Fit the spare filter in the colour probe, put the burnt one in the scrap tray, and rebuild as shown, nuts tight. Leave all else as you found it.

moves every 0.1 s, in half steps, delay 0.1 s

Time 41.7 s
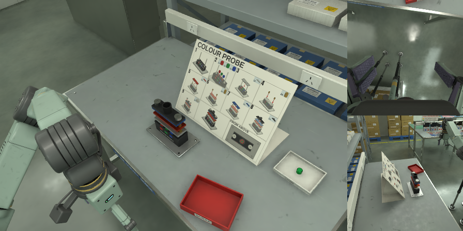C545 R450632309500600500574500433120e398609372

hold
B503498499
B513494497
B525488493
B538482490
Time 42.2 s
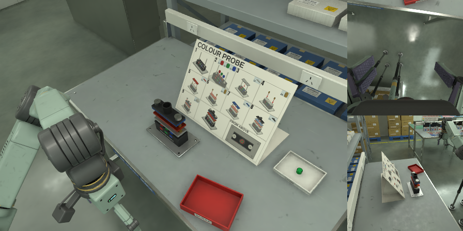C545 R455631310500600500574500432120e404609374

B548478487
B555475485
B558473484
B559471484
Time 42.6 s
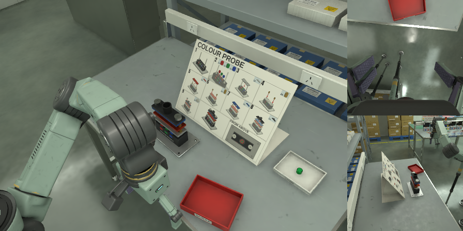C545 R476631314500600500571500430120e423609378

B556473484
B550476486
B543480488
B531485492
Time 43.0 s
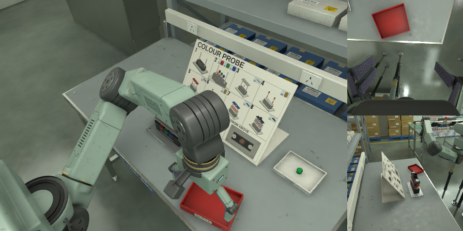C545 R504632317500600500568500427120e458609384

B519491495
hold
hold
hold
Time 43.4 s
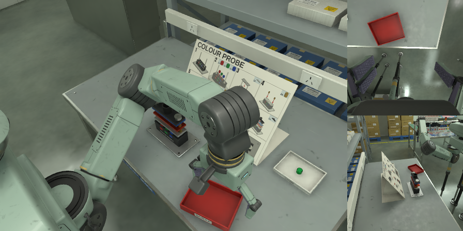C545 R510632317500600500567500426120e464609385

hold
hold
hold
hold
R492506528500484500460
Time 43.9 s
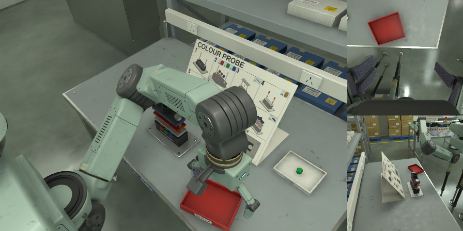C545 R509632317500600500567500426120e463609385

R485512561500468500460
R475518591500454500460
R473520599500448500460e407514546
R470522608500444500460e380494536
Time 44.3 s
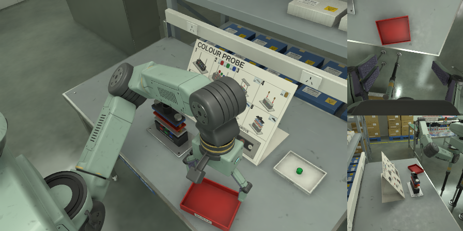C545 R506634330500600500583500444103e449611393

R471520609500444500460e381490527
R470520608501444501460e397500519
R471522609501444501463
R471522609500444500500
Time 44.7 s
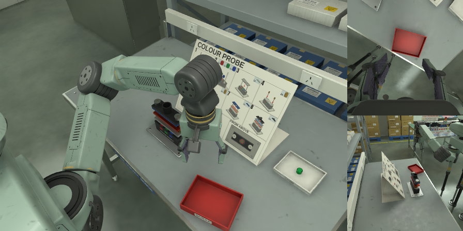C545 R500639353500600500598500482067e427612398

R470522608500444500500
R471522606501444501500
R471522606501444501500
R471522609501444501500
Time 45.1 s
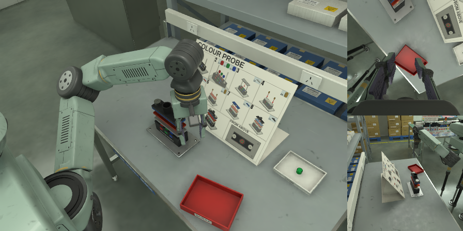C545 R494644375500600499597500522044e411616399

R471520606503444500500
R473520605503446500500
R473520599503448500500
R477518584500456500500
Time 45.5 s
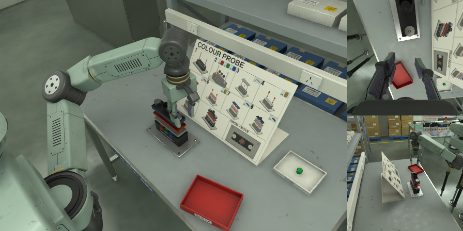C545 R488648398500600499581500559044e402618399

R484512560500468500500
R493506533503484500500
hold
hold
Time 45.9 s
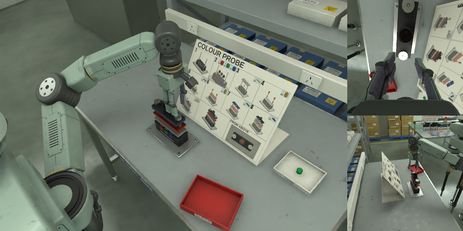C545 R485650408500600499568501573044e400619398

R501498499500500500500
hold
R500500500
R499504499500500500494
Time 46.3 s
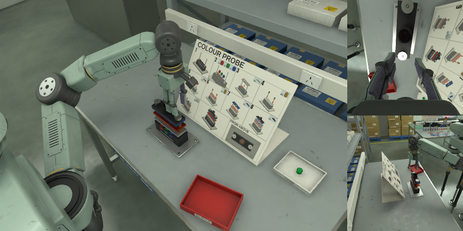C545 R485650408500600500568500573044e400618398

R496524496
R493544490
R494552492
R497542497
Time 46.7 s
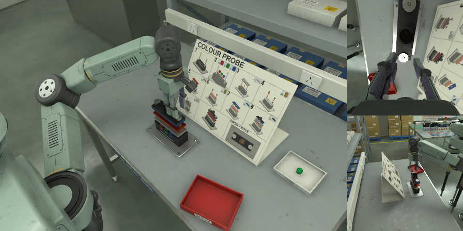C545 R484656407500600500568500573038e398622399

R500526500
hold
hold
hold
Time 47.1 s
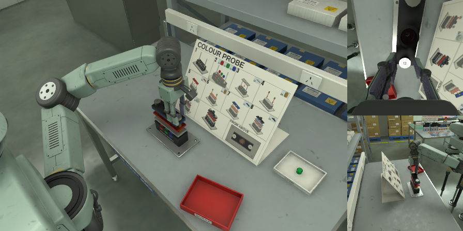C545 R484661407500600500568500573038e397623399

R500500500500500500476
hold
hold
hold
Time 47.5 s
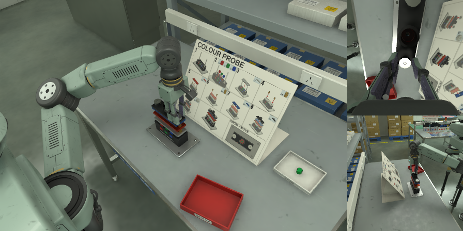C545 R484661407500600500568500573024e397623399

hold
hold
hold
hold
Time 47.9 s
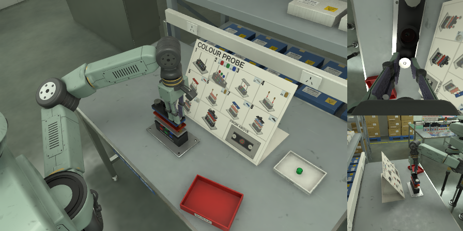C545 R484661407500600500568500573023e397623399

R500500500500476500500
R499498499500432500500
R499498499500398500500
R499498499500390500500
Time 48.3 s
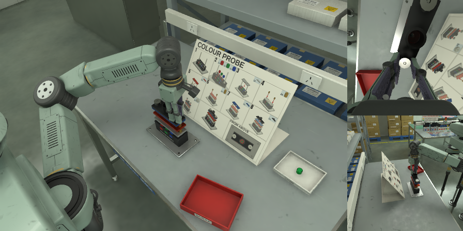C545 R484661407500600500534500594023e396620398

R499498499500386500500e491450477
R499498499500386500500e494464483
R499498499500384500500e497484492
R499498499500386500500e500496497
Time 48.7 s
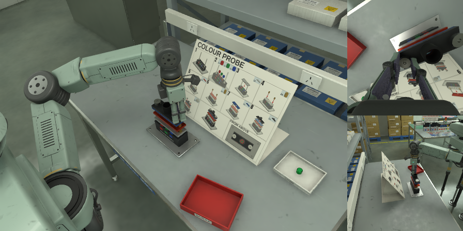C545 R484660407500600500455500589023e395613395

R500498500500386500500e500498500
R500498500500386500500e500498500
R501498499500386500500e500498500
R501498499500384500500e501498499
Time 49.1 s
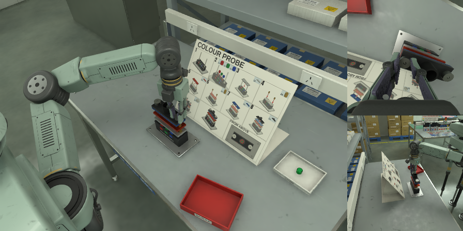C545 R483660407500600500404500529023e395613395

R500498500500384500500e499498499
R500498500500386500500e499498499
R500498500500388500500e500498500
R501498501500386500500e501496499
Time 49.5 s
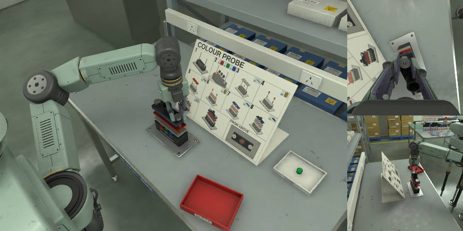C545 R483660407500600500414500449023e395612394

R501498501500386500500e501498499
R501498501500384500500
R501498501500410500500
R501500501500454500500
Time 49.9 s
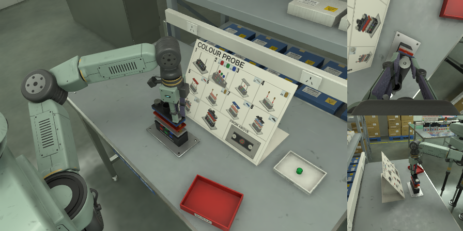C545 R484660407500600500472500404023e395609393

hold
hold
hold
R500500500500500500500
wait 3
R500500500500500500510
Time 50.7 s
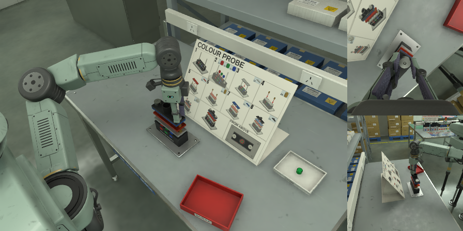C545 R484660407500600500479500402023e395608392

hold
hold
hold
R500500500500520500500
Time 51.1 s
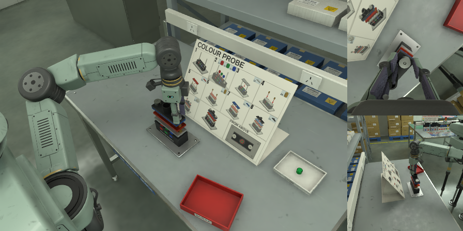C545 R484660407500600500479500402033e395608392

R500500500500566500500
R499500501500606500500
R500500503500620500500
R500500500500624500500e507550524
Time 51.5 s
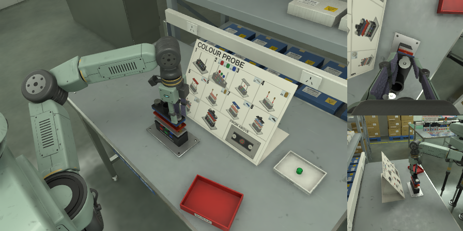C545 R483660407500600500442500419033e395612394

R500500500500624500500
R500500500500622500500e506526511
R500500500500624500500e504510504
R500500500501624501500e501496499
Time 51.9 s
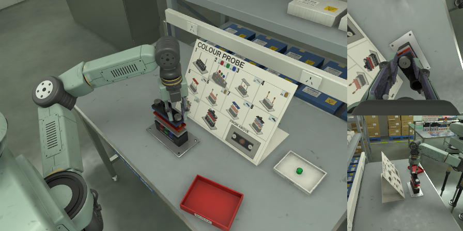C545 R483660407500600500400500505033e396621398

R500500500500622500500e500500500
R500500500500622500500e499498499
R500500500500624500500e497502500
R500500500500624500500e499498499
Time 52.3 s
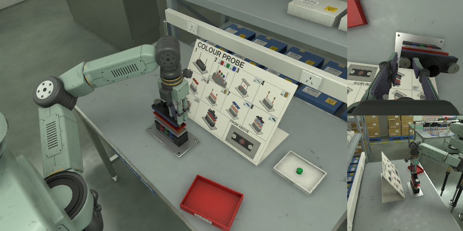C545 R483660407500600500441500581033e396621398

R500500500500622500500e501502501
R500500500500624500500e499498499
R500500500500624500500e499504501
R500500500500626500500e499498499
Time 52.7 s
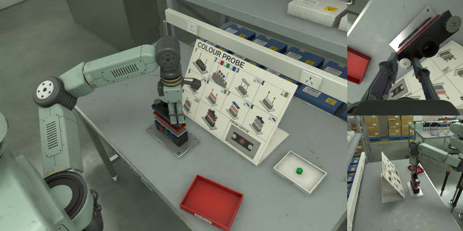C545 R483660407500600500526500597033e396621398

R500500500500624500500e500500500
R500500500500624500500e499496499
R500500500500624500500e501502501
R500500500500622500500e499498499
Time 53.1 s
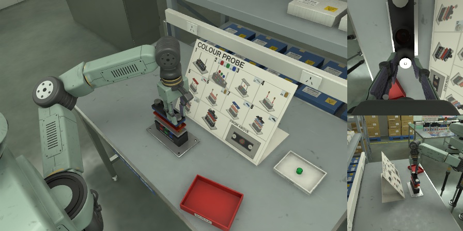C545 R484660407500600500591500541033e396621398

R500500500500624500500e500502500
R500500500500622500500e499498499
R500500500500624500500e501502501
R500500500500626500500
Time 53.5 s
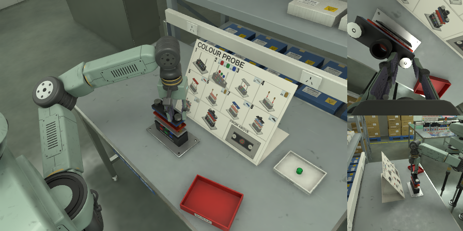C545 R483660407500600500590500456033e396621398

R500500500500626500500e501510504
R500502500500604500487e500500500
R500500500500560500500
hold
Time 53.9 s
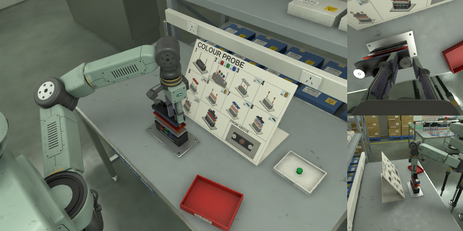C545 R483660407500600500531500405031e396623399

hold
hold
hold
R499500501501482501495
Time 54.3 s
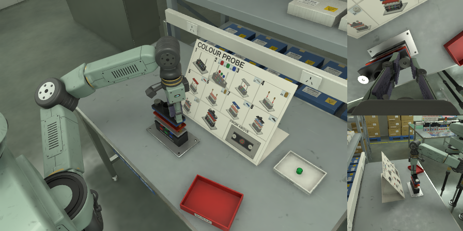C545 R484660407500600499528499404023e397623399

R499500501501436501500
R499500501500394500500e491458483
R499500501500376500500
R499500501501372501500
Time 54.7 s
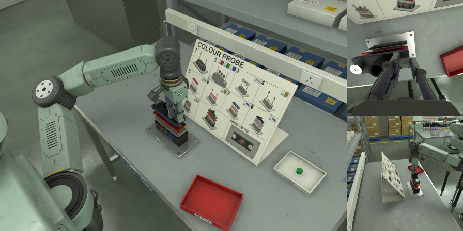C545 R484660407500600500571499429023e395616396

R499500501501374501500e498480490
R499500501500374500500
R499500501500374500500e500496497
R499500501500374500500e499498499
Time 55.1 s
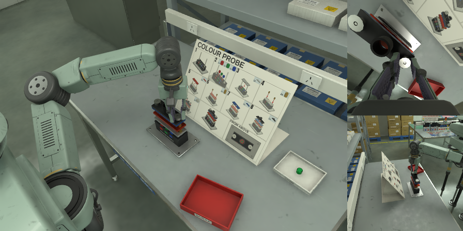C545 R484660407501600500600499510023e395612394

R497500500500372500500e500506503
R497500500500374500500e500504503
R497500500500374500500e499498499
R497500500500374500500e500502500
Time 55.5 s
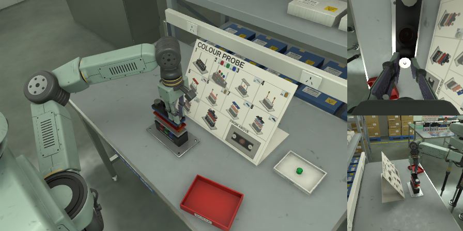C545 R484660407500600500563500577023e395613395

R497500500500374500500e499494496
R497500500500374500500e500500500
R497500500500374500500e499496499
R499500499500374500500e499502501
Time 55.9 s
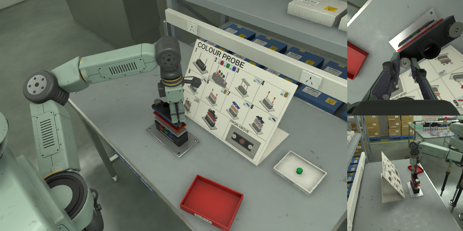C545 R484660407500600501480500598023e395613394

R499500499499374499500e497502500
R499500499499374499500e500500500
R499500499499374499500e501504501
R499500499500376500500e500500500
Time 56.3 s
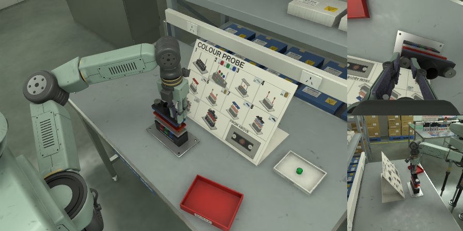C545 R484660407500600501407500536023e395613394

R499500499500376500500e503506503
R500500500499374499500e500494497
R500500500499374499500e500500500
R500500500500376500500e500488494
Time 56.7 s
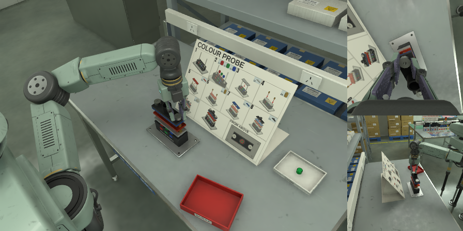C545 R483660407500600500408500460023e395613394

R500500500500376500500e500484492
R500500500500394500500e499492496
R500500500500440500500
hold
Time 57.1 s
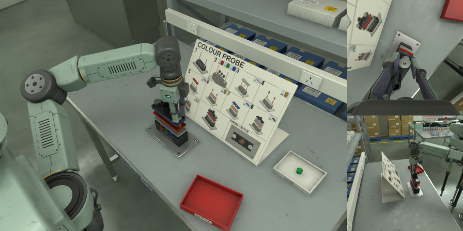C545 R483660407500600500475500403023e395611393

hold
R500500500500500500510
hold
hold
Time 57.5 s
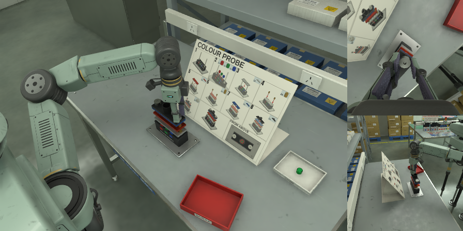C545 R483660407500600500478500402024e395611393

hold
R500500500500504500500
R500500500500540500500
R500500500500586500500
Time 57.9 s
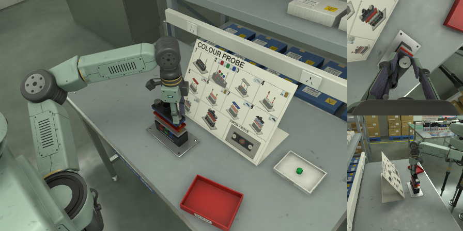C545 R483660407500600500475500403033e395611394

R501500501500616500500e507550524
R501500501500626500500
R500500500500624500500
R499500499501624501500e503512506
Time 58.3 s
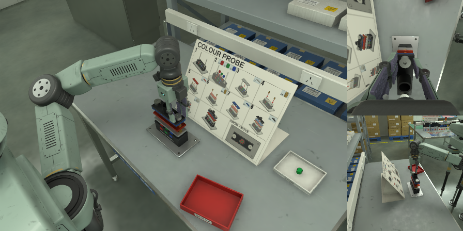C545 R484660407501600500412500452033e396621398

R500500500501626501500e501502501
R500500500501626501500e500492497
R500500500500626500500e500502500
R500500500500624500500e499496499
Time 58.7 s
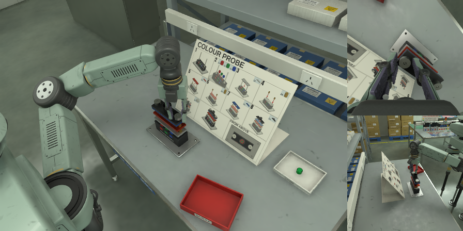C545 R484660407500600500404500527033e396621398

R500500500500626500500e501504501
R500500500500624500500e499498499
R500500500500626500500e501504501
R499500501500624500500e499496499
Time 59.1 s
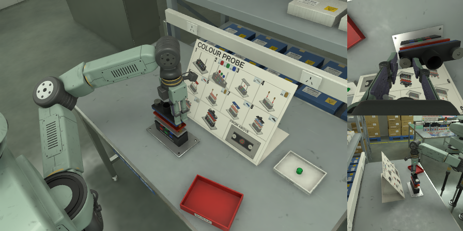C545 R484660407500600500471500596033e396621398

R500500500500626500500e501502501
R500500500500624500500e499496499
R500500500500624500500e501502501
R500500500500622500500e499498499
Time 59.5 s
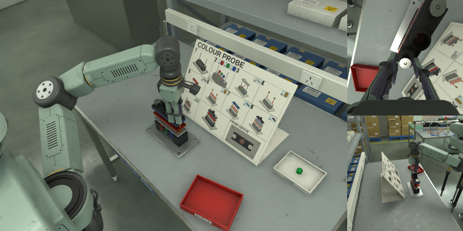C545 R484660407500600500556500583033e396621398

R500500500500624500500e501504501
R500500500500624500500e499496499
R500500500500624500500e501502501
R500500500500626500500e499496499
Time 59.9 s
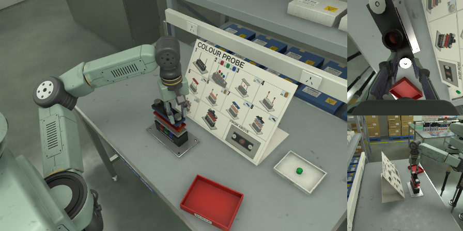C545 R483660407500600500600500508033e396621398

R500500500500624500500e501504501
R500500500500624500500e499496499
R500500500500626500500
R500500500500620500487
